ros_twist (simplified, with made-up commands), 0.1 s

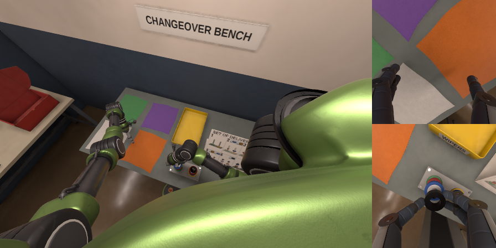R 252 -27 163, 2 0 -100, -10 -99 0, 33, tips 0 -25 145, 12 25 146, -12 25 146. L 598 220 99, 0 0 -100, -100 0 0, 126, tips 0 75 145, 12 -74 147, -12 -74 147. Base. Head -22 62. Camera 93 -24 957, 43 -17 -88, -37 -93 0

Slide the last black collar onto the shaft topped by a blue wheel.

right_twist: {linear: {x: 0.000, y: 0.000, z: 0.000}, angular: {x: 0.00, y: 0.00, z: 0.00}}
right_gripper: {position: 0.018}
right_thumb: {thumb_x: 0.000, thumb_y: 0.000, thumb_z: 0.000}
right_index: {index_x: 0.000, index_y: 0.000, index_z: 0.000}
right_middle: {middle_x: 0.000, middle_y: 0.000, middle_z: 0.000}
left_twist: {linear: {x: 0.000, y: 0.000, z: 0.000}, angular: {x: 0.00, y: 0.00, z: 0.00}}
left_gripper: {position: 0.126}
left_thumb: {thumb_x: 0.000, thumb_y: 0.000, thumb_z: 0.000}
left_index: {index_x: 0.000, index_y: 0.000, index_z: 0.000}
left_middle: {middle_x: 0.000, middle_y: 0.000, middle_z: 0.000}
cmd_vel: {linear: {x: 0.000, y: 0.000}, angular: {z: 0.00}}
head: {pan: 0.00, tilt: 0.00}
